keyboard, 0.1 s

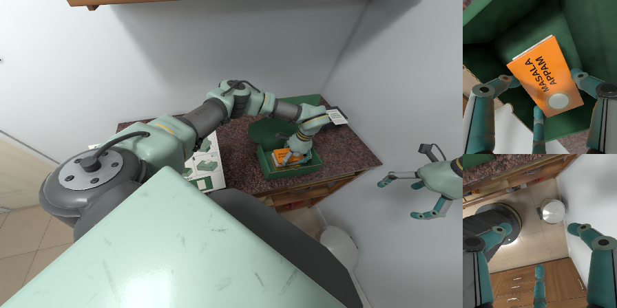R 525 457 164, 1 100 0, 83 0 -56, 101, tips 0 -59 147, 51 29 147, -51 29 146. L 271 593 386, 0 100 0, -18 0 98, 81, tips 0 61 146, 34 -23 146, -36 -24 146. Base. Head 37 55. Camera 1485, 0 82 57, 100 0 0

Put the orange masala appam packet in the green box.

L> f1 x15
